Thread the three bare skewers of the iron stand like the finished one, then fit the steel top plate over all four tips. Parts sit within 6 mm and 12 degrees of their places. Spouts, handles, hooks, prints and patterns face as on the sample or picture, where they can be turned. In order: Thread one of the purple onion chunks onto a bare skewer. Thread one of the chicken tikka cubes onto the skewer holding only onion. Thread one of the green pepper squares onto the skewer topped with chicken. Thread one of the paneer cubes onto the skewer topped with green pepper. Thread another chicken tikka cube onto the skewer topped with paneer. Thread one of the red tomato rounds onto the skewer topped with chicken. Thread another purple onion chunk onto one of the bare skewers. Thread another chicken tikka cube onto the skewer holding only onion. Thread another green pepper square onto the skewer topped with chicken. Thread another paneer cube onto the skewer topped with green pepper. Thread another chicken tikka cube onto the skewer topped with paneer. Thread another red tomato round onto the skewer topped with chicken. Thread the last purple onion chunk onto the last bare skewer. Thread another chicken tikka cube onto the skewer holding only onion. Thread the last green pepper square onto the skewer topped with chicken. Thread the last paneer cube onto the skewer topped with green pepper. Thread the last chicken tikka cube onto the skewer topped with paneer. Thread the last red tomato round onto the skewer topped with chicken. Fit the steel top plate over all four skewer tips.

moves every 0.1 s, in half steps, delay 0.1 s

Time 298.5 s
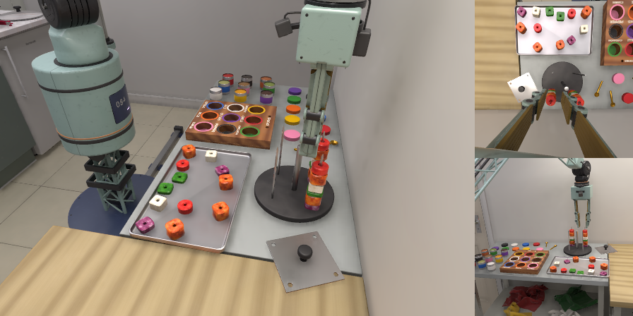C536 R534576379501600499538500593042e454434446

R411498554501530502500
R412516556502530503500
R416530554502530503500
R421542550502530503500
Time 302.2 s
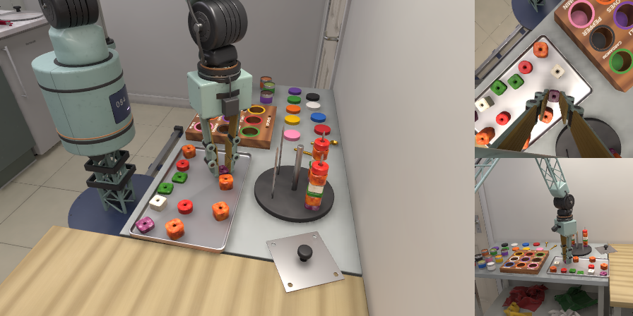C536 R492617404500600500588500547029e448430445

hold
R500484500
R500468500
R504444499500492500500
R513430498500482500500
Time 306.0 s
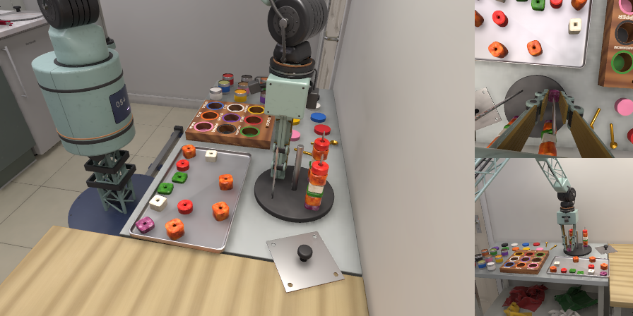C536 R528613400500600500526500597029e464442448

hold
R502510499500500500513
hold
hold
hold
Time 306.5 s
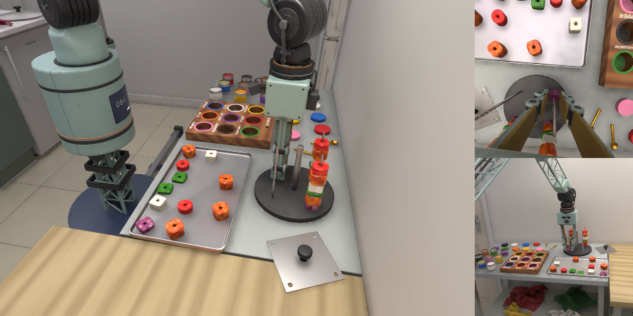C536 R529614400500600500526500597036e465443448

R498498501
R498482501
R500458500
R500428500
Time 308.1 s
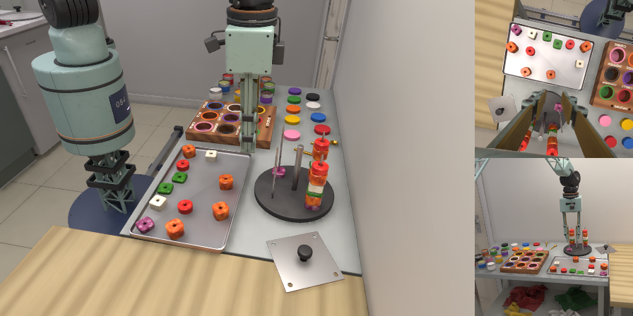C536 R504593394501600500509499600042e443424449

R450570488500484503500
R471560493500488503500
R488540496498490501500
R496522501
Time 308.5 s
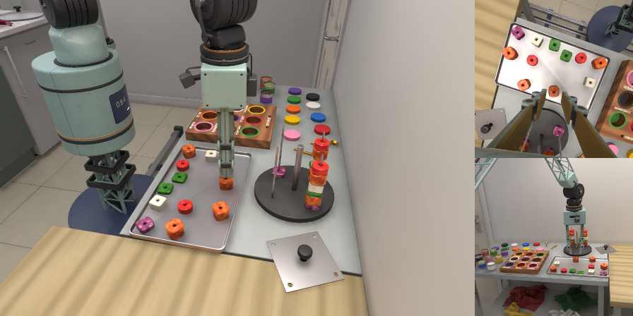C536 R496605391501600501499499600042e443428443

R500512500
R500504500
hold
R500500500
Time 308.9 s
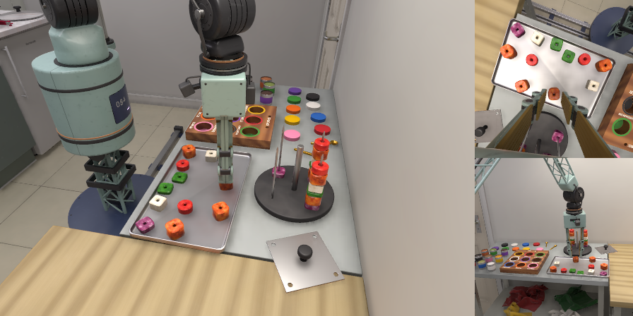C536 R495609391500600500497500600042e444430442

hold
R500502500
R500518500
R500536500500502500500
R502538499
R500526500
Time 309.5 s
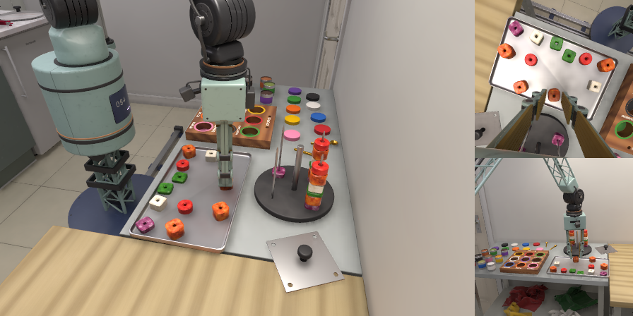C536 R495612391500600500498500600042e446432440

R500512500
R500506500
hold
R500500500500500500487
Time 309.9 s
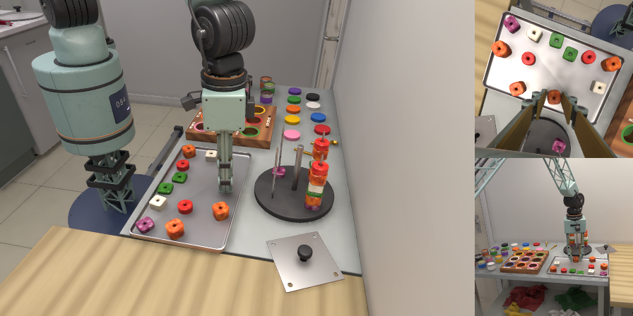C536 R495616391500600500498500600042e448435439

hold
hold
hold
hold
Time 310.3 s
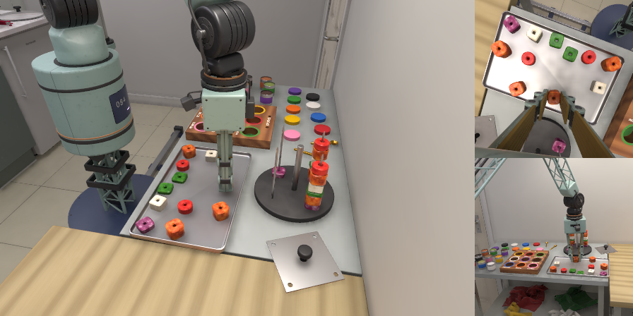C536 R495616391500600500498500600031e448435439

R500500500500500500496
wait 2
R503478500500504500500
R508452501500508500500
R522422507500510500500
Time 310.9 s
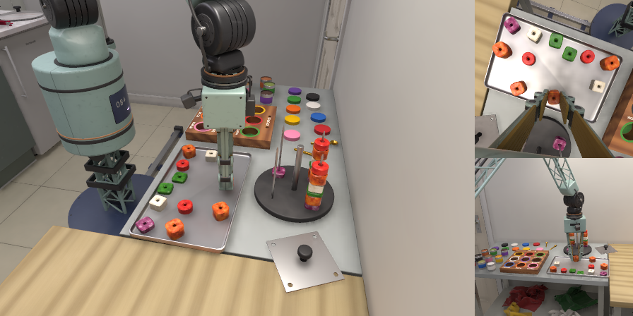C536 R496613391500600500500500600031e447434439

R537408511500512500500
R549402515501514502500
R556404514501514502500
R565410516501514502500
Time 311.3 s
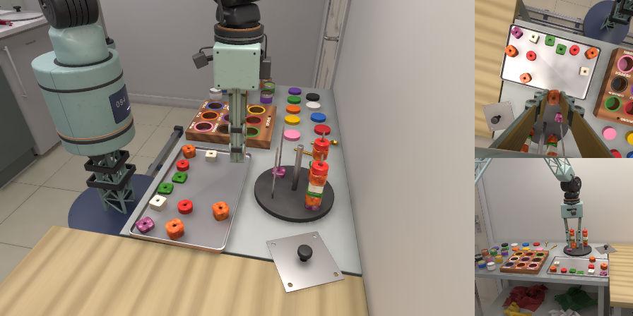C536 R506591394500600499511501599031e443423451

R570416520501514502500
R577430520502514499500
R580446520502514499500
R566472518502512499500
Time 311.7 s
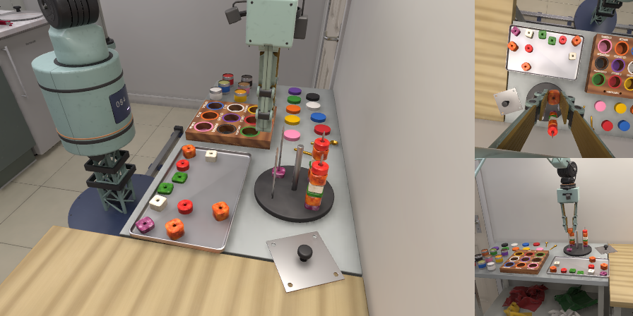C536 R519576397499600500520501598031e445421457

R548496513500508497500
R526508506500504497500
R511508502500502497500
R503506500
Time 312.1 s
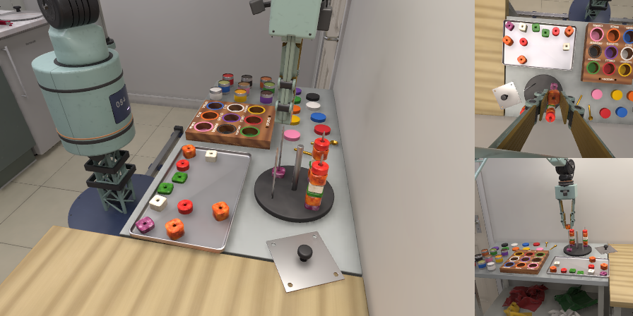C536 R528575400499600500525500597031e450423459

hold
hold
R500500500
R500502500
R500508500
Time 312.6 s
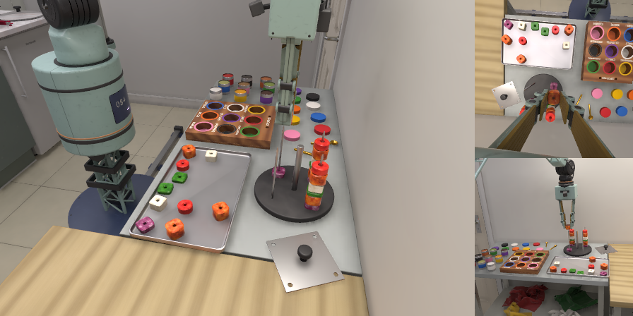C536 R528575400500600500525500597031e450424458

R501516502
R503522500
R502526499
R500540500
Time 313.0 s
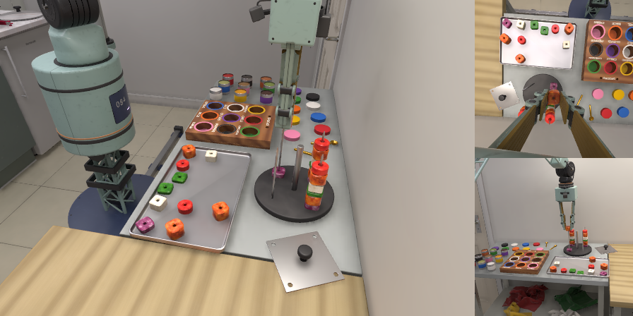C536 R528578400500600500525500597031e451425458

R500558500
R500576500
R500584500
R500590500
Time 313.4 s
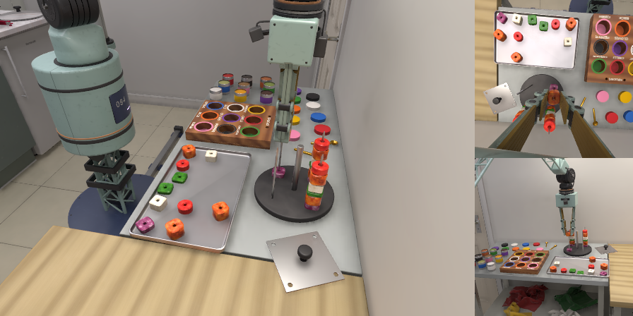C536 R528588400500600500525500597031e455429455

R500588500
R500576500
R500560500
R500540500
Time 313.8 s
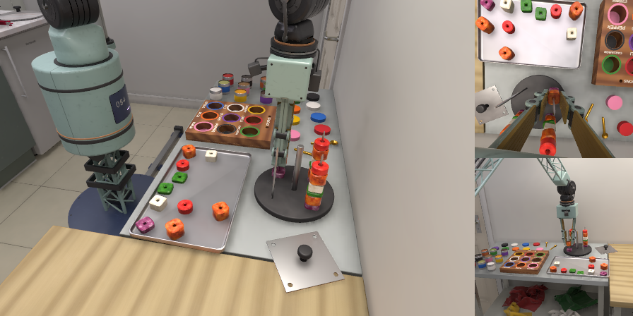C536 R528605400500600500525500597031e461438450

R500524500
hold
hold
R500508500500500500510
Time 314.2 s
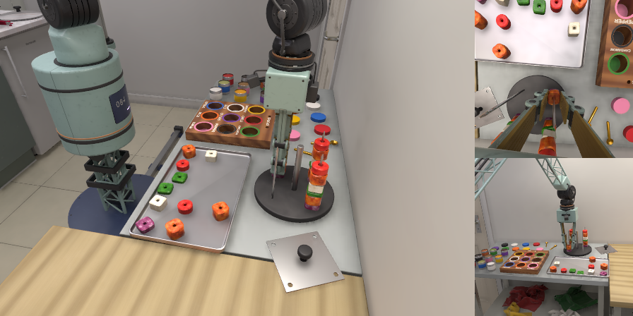C536 R528610400500600500525500597031e463440449

hold
hold
hold
R500496500
R500486500
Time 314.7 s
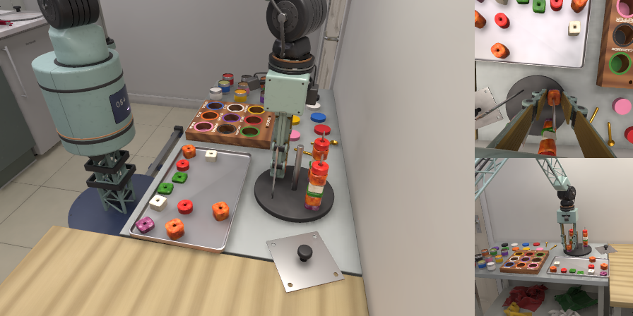C536 R528611400500600500525500597041e463441449

R500478500
R500460500
R500446500
R500434500
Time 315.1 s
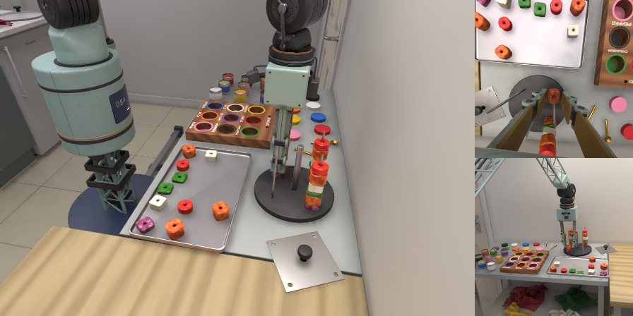C536 R528606400500600500525500597041e461438450

R500430500
R500432500
R500434500
R500448500501504502500
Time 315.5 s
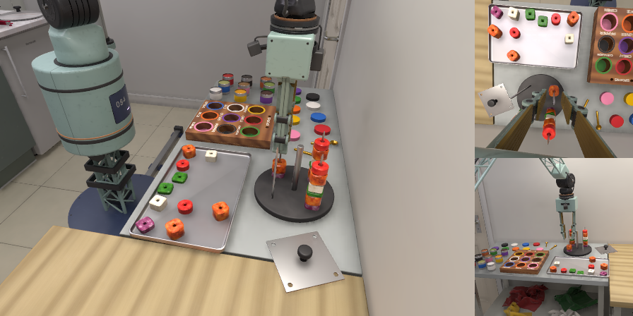C536 R528591400501600500525500597041e456430454

R496462501501508502500
R482480498501520502500
R464490498501532502500
R447500498500538500500
